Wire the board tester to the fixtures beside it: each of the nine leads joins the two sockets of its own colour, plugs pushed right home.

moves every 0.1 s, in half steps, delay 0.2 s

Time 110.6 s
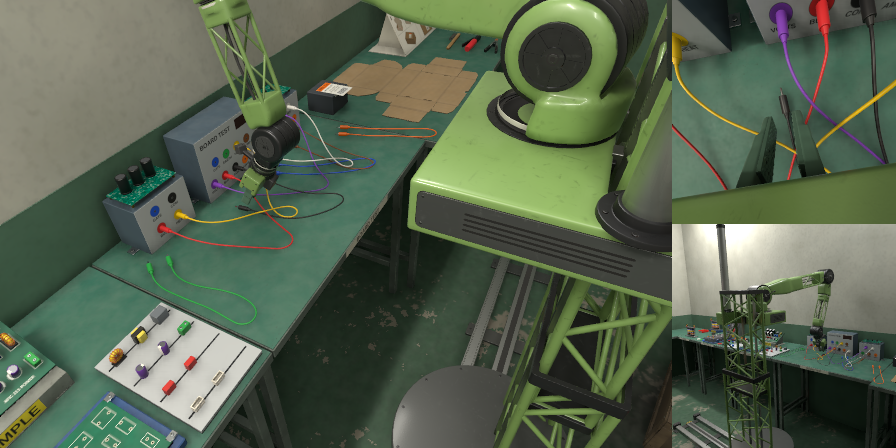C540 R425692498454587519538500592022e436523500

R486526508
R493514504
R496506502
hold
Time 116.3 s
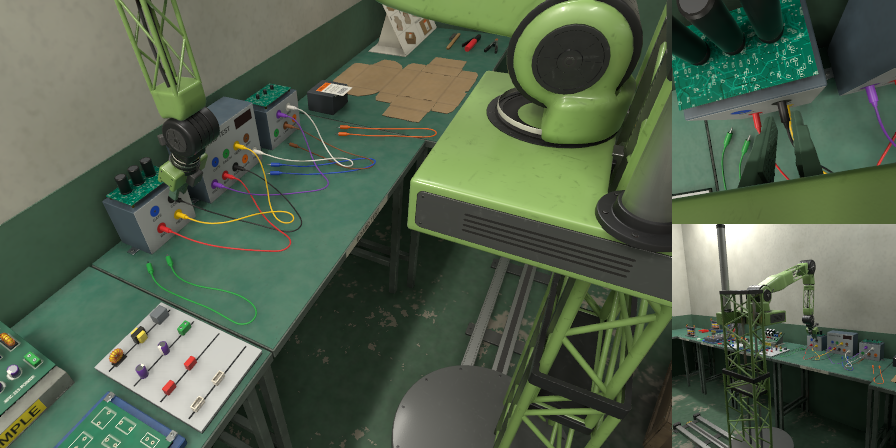C540 R390665478456586524548500588020e421496462

hold
hold
hold
B500497500
B500489500
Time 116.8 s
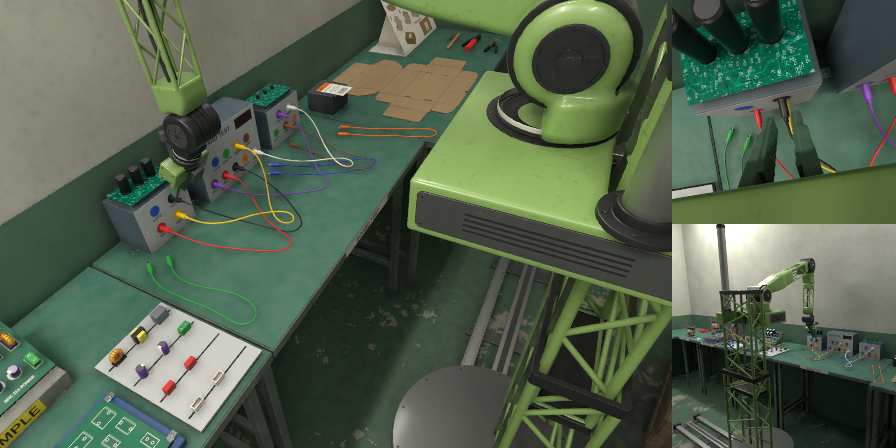C540 R391665478456587524548500588020e421495461

B500478500
B500467500
B500457500
B500449499
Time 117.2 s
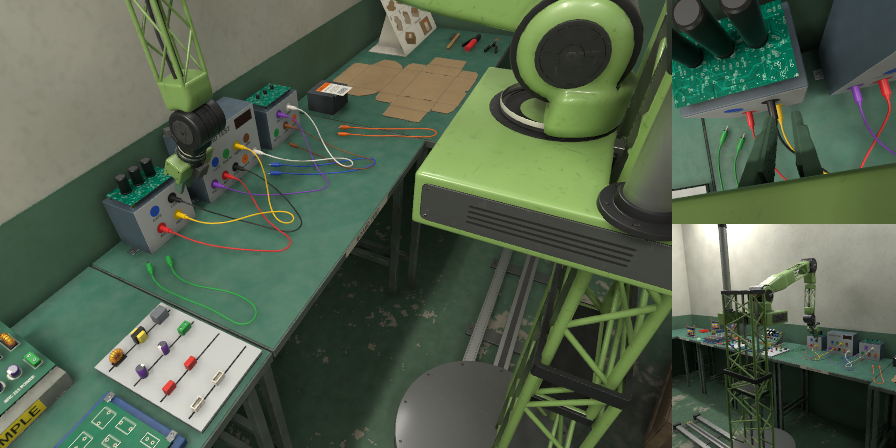C540 R396665487456587524548499588020e425495469

B500443499
B500440500
B500439500
B500440500
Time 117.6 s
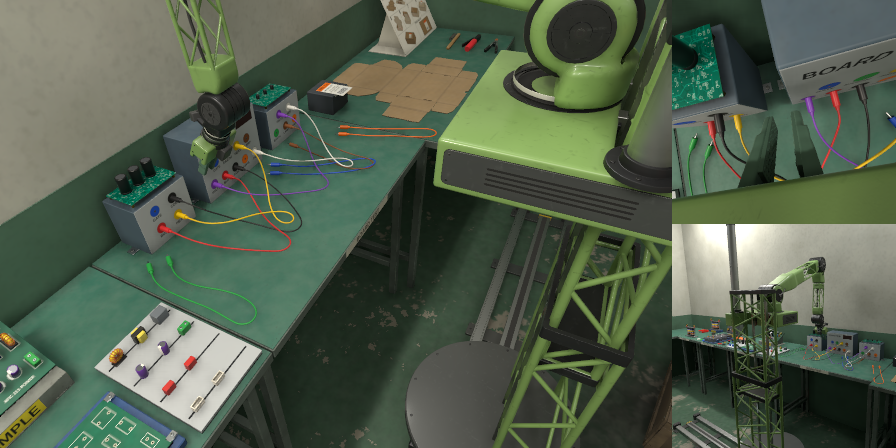C540 R406665507456587524548500588020e437495490

B500443500
B500448500
B500456500
B500465500
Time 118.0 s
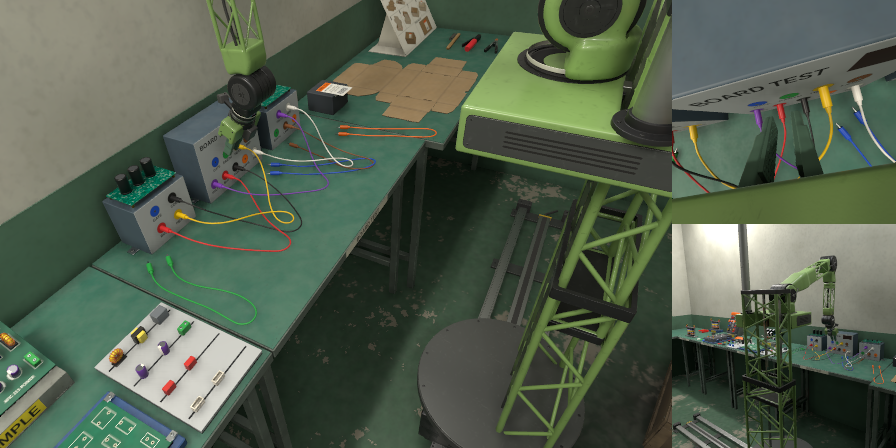C540 R420665531456587524548500588020e449495512

B500476500
B500488500
hold
hold
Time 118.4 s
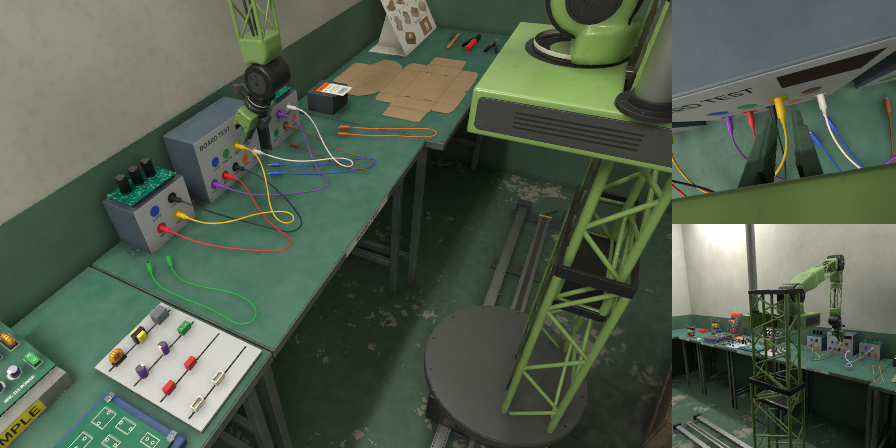C540 R424665539456587524548500588020e454495522

hold
hold
hold
hold
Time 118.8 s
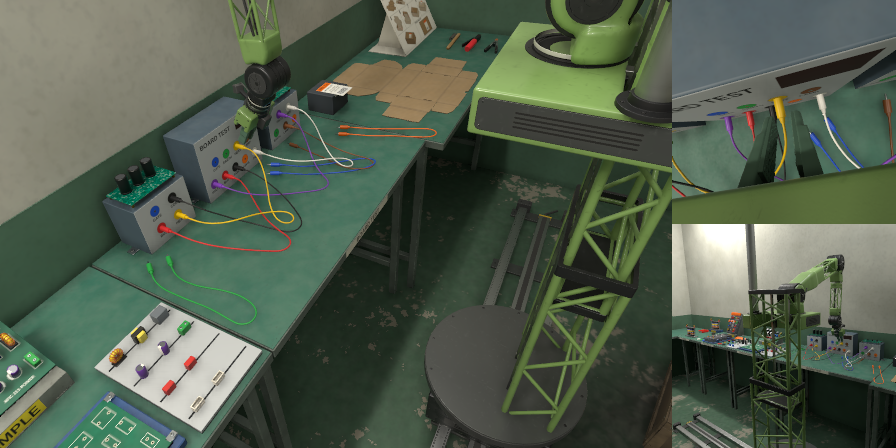C540 R424665538456587524548500588020e454495522

R511506499500494500503
R525514500500488500500
R542526502500480500500
R556540501500472500500
R563552502500466500500
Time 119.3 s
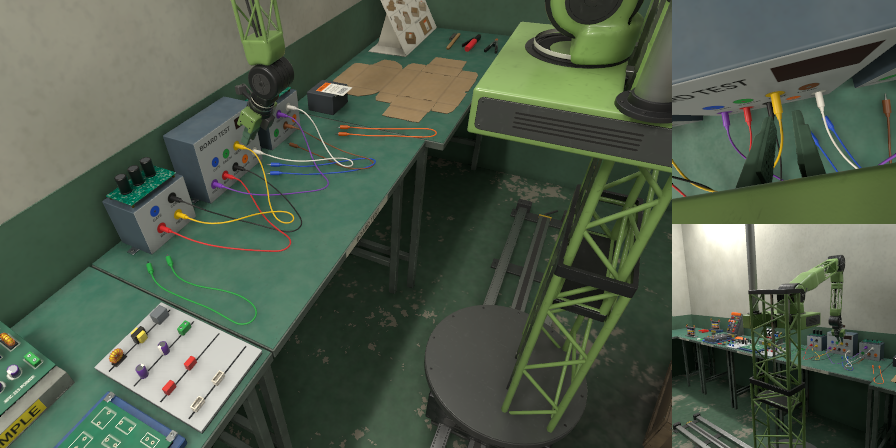C540 R429668538454587521540499592023e455498526

R559558504500466500500
R552554503498470501500
R542542502498476501500
R528526501500484500500
